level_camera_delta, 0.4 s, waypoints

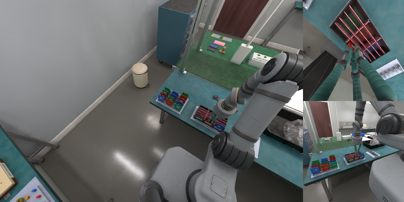R 419 740 312, 0 100 0, 56 0 83, 13. Base. Camera 1585, 0 84 54, 100 0 0

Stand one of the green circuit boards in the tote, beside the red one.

R476465541500500500509 B500500500
